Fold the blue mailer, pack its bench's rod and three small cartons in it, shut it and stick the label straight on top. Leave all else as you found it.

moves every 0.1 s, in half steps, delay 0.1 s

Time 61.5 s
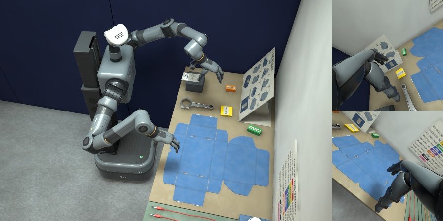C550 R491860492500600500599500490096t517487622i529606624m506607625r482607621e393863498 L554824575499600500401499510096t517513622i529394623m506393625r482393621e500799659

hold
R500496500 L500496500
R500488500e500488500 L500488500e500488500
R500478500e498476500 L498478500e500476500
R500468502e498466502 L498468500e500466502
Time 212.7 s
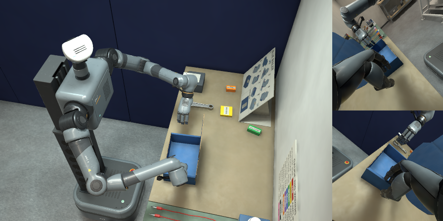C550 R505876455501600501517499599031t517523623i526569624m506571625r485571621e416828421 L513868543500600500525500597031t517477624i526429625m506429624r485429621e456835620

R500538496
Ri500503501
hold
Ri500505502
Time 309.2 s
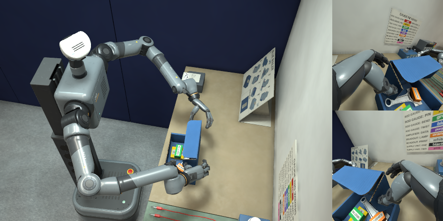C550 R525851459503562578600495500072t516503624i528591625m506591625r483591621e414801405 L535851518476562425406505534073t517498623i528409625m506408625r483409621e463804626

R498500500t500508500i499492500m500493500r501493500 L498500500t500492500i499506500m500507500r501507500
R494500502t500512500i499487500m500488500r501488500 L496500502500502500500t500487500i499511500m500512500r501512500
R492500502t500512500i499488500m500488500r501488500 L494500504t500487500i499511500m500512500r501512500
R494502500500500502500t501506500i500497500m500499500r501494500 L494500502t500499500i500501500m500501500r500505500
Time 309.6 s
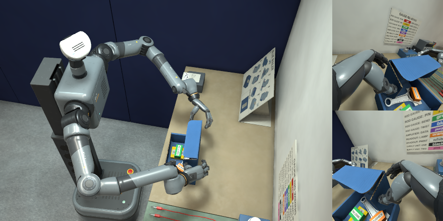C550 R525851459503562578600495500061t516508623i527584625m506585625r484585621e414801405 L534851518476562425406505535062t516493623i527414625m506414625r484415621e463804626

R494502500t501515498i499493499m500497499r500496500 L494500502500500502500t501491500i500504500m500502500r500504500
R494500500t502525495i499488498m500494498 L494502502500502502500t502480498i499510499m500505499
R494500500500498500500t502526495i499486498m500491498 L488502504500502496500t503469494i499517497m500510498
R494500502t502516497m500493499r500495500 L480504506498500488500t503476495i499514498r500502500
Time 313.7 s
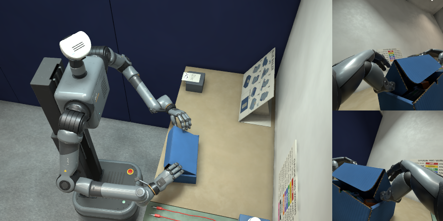C550 R500868462555548569559420509045t517516624i526577625m506577625r485577621e377843435 L512868523527548417448580529047t516486623i526423625m506423625r485423621e427837626

R498468476t502486500i501512500m500512500r499512500 Lt502498501
R498454464496498508500t501483500i501515500m500512500r499512500 Lt501498500
R496448458486494520500t500489500i501513500
R498448468480490532500t499498500i500504500e503404394 Lt501498500
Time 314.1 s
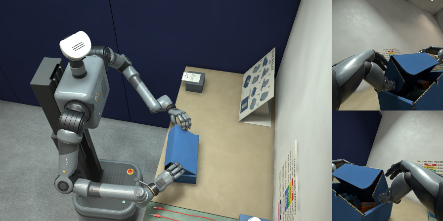C550 R500862458553550568561421511066t518504624i527587625m506587625r484587621e376840431 L512868523527548417448580529045t517485624i526422625m506423625r485423621e427837626

R500454488474490538500 Li500501500
R500456502472490542500t499503500 Lt500498500
R500458506472488542500i500499500 Li500502499
R500458504472488542500i500499500 Lt500498499
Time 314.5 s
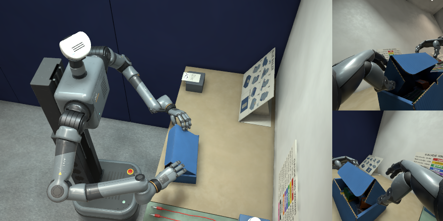C550 R499853454531573560578444528072t517502624i528591625m506590625r484590621e380816409 L512868522527548417448580529045t518484624i526422625m506423625r485423621e427837626

R500460502472488542500
R500462504472490542500 Li500503500
R500464510470494542500 Lt500498500
R500476530468508534500
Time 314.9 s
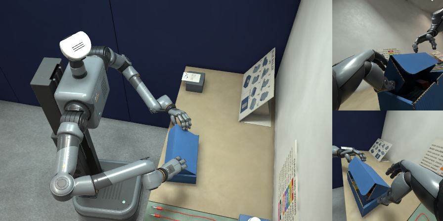C550 R497846454500590544587478544071t517503624i528590625m506590625r484590621e392790400 L512868522527548417448580529045t517484623i526422624m506423625r485423621e427837626

R502494558466522518500
R502508576470532502500 Li500503500
R502514582474534492500
R502518584476536488500 Li500504500
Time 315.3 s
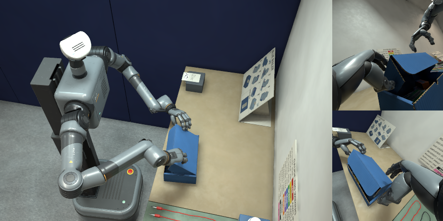C550 R497844463490597522594502534071t517503624i528590625m506590625r484590621e401786400 L512868522527548417448580529044t517483623i526422625m506423625r485423621e427837626

R504522590476540486500
R504528588476540484500
R504538570482536482500
R500552546490528480500 Li500504499
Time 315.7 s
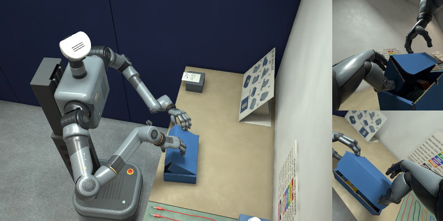C550 R498849481503600505600497507071t517503624i528590625m506590625r484590621e414806406 L512868522527548417448580529044t517483623i526423625m506423625r485423621e427837626

R496560526494522482500
R496552514498516484500
R498530506500508490500 Lt501499501
R498510502
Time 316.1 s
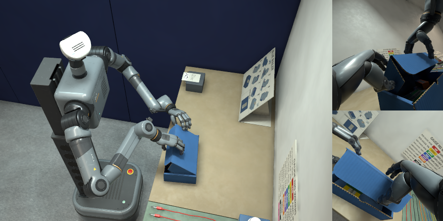C550 R499859487517599498598483489071t517503624i528590625m506590625r484590621e416821415 L512868522527548417448580529043t517483623i526423624m506423625r485423621e427837626

hold
hold
Li500503500
Rr500499500
R506500498500500506500t500504500i500496500r500495500 Lt501500499
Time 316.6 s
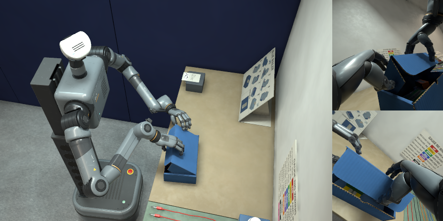C550 R499860487518598498598482488071t517503624i528590625m506590625r484590621e415822415 L512868522527548417448580529043t517483624i526424624m506423625r485423621e427837626

R514500498500500510500
R512504498500502498500t500504500i500501500r500495500 Li500502500
R502510500498500480500t500504500r500496500
R492516500496500468500t500501500i500499500r500498500 L502496506
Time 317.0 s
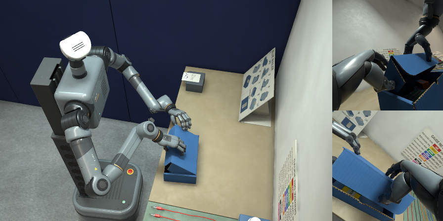C550 R501861487516599498598484488067t517506624i527588625m506590625r484586621e417822416 L512868522527548417448580529043t517484623i526424625m506423625r485423621e427837626

R486524500494500464500t500506500i500494500m500498500r500499500e460516500 L506490514
R482534502494500464500r500499500e460518502 L508480532i500501500
R480542502496500466500i500495500m500497499r500499500 L508474550i500499500
R480538504498498480500t500504500i500494500m500497500r500498500 L506470566i500498500
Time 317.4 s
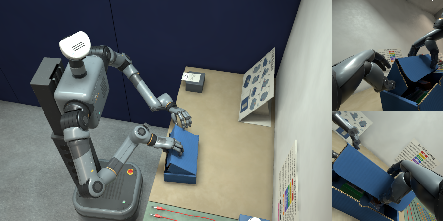C550 R499865487540592495591460489063t517509624i527587625m506589625r484585621e409825416 L513865526527548417448580529042t517483623i526426625m506423625r485423621e427835629

R482528504500498498500t500504500 L504466570t499500500i500498500
R488514502502500516500t500504500i499494500m500497500r500499500 L504476550
R492504500504502530500t500504500i499493500r500499500 L502490520
R494500500506500536500t500504500m500497500
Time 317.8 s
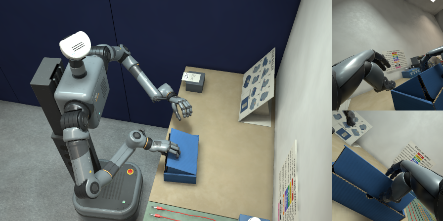C550 R496870488544590494589456489057t517513624i527586625m506587625r484583621e406827417 L514859539527548417448580529043t517483623i526424625m506423625r485423621e425826638

R492502500506500538500i499493500m500497500 L500500500
R490506502504500536500t500496500i500498500m500496500r500499500e528486498
R488512502504500532500m500496500e526488500
R492512502502500522500m500496500
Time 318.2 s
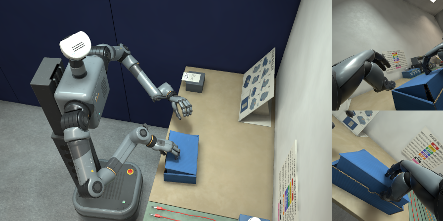C550 R494871488519598498597481488051t517516624i527582625m506585625r484583621e410825416 L514859540527548417448580529043t517483623i526424625m506423625r485423621e425826638

hold
Rm500496500
hold
R498510500m500496499
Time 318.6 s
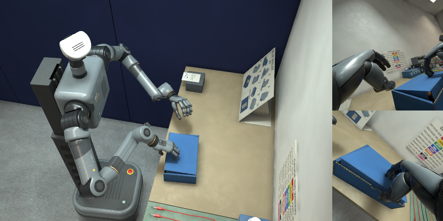C550 R493872488509600498599491488054t517512624i527582625m506583625r484582621e412824416 L514859540527548417448580529043t517483623i526424625m506423625r485423621e425826638

R496520500502500502500m500496499
R494524500
R494522500
R496516500m500499500
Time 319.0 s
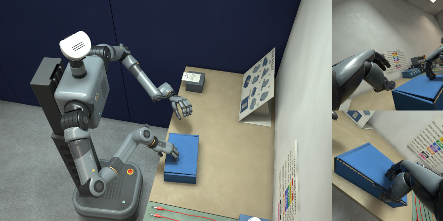C550 R492876488509600499599491488053t517512624i527582625m506580624r484582621e411825417 L514859540527548417448580529043t517483623i526424625m506423625r485423621e425826638

hold
Rm500502501
hold
Ri500498500m500503501
Lt500503501i500496501m500499500r500500499
Rm500503501 Lt500511502i501489502m500492501r501510496
